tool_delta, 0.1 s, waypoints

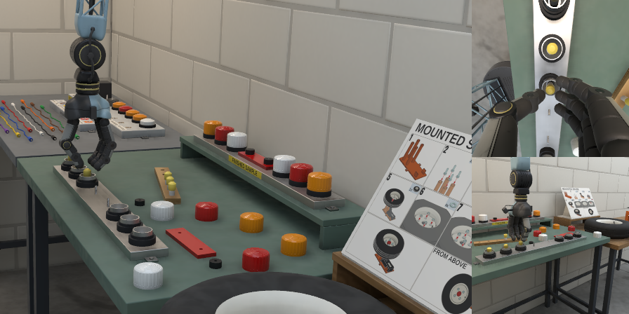R -363 509 1962, 0 100 0, 91 0 42, 18, tips 0 -22 176, 30 18 178, 0 19 178, -30 20 178. Camera 1448, 1 24 97, 100 -5 0

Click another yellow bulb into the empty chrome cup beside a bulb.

R501500502500500500491t500505500i500495500m500495500r500495500
